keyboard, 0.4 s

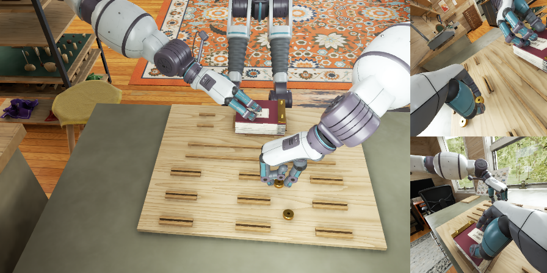R 88 687 829, 71 69 14, 34 -16 -93, 49, tips 23 24 153, 30 93 154, 6 94 154. L 140 717 571, 0 100 0, 99 0 -11, 9, tips 22 -37 153, 24 -78 156, 9 -55 86. Base. Camera 772, -4 70 71, 100 5 0

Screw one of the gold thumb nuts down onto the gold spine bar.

R> z4 thumb -1 0 0 L> d13 r28 w73 q5 x9 middle 0 0 -5
